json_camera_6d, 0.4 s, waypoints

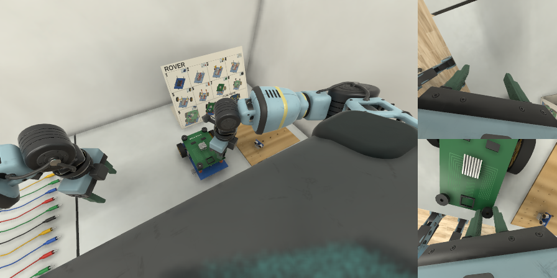R 51 55 606, 0 59 81, 53 -68 50, 24. L -309 138 469, 0 58 81, 1 -81 58, 78. Base. Camera 1371, 0 -59 -81
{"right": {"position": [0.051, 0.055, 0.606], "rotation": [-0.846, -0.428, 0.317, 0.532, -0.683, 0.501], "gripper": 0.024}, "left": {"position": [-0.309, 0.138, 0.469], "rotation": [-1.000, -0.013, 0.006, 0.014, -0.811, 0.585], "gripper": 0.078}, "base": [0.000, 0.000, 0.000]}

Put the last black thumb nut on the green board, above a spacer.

{"right": {"position": [0.050, 0.058, 0.610], "rotation": [-0.847, -0.428, 0.317, 0.532, -0.683, 0.500], "gripper": 0.000}, "left": {"position": [-0.308, 0.138, 0.469], "rotation": [-1.000, -0.013, 0.006, 0.014, -0.811, 0.585], "gripper": 0.078}, "base": [0.000, 0.000, 0.000]}
